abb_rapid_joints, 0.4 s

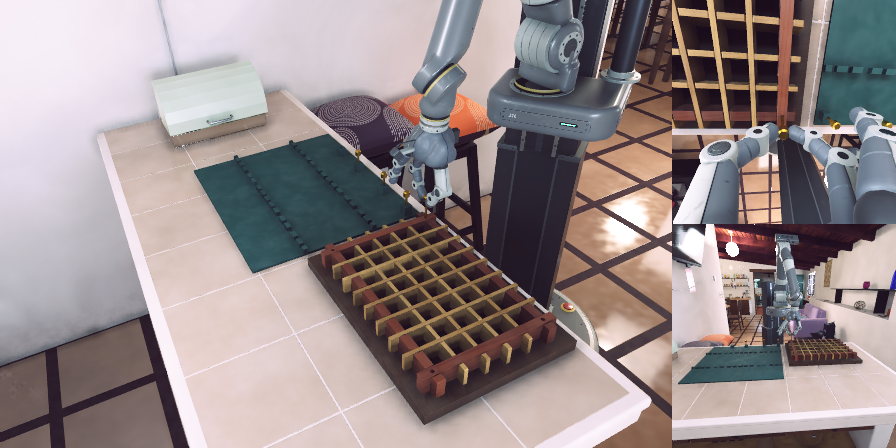R joints 30 20 12 134 -27 34 112, 404 -145 127, -5 -8 -100, -54 -83 9, 11, tips 0 -19 175, 30 94 177, 0 15 177, -30 103 173. Torso joints 863. Base. Camera 1379 244 794, -68 -45 -58, -51 86 -6
MoveAbsJ [30.0,19.8,11.9,133.9,-27.3,34.0,112.1], vmax, fine, tool0;
g_MoveTo 10.7;
Set_thumb [0.0,-18.7,175.1];
Set_index [30.3,94.5,176.5];
Set_middle [0.0,15.2,177.1];
Set_ring [-30.3,103.5,173.0];
Set_torso [862.7];
Set_base [0.0,0.0,0.0];

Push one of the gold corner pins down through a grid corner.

MoveAbsJ [29.5,20.7,11.3,133.9,-27.7,32.8,113.1], vmax, fine, tool0;
g_MoveTo 0.0;
Set_thumb [0.0,-11.0,172.0];
Set_index [30.3,95.0,176.1];
Set_middle [0.0,2.7,172.1];
Set_ring [-30.3,103.4,173.0];
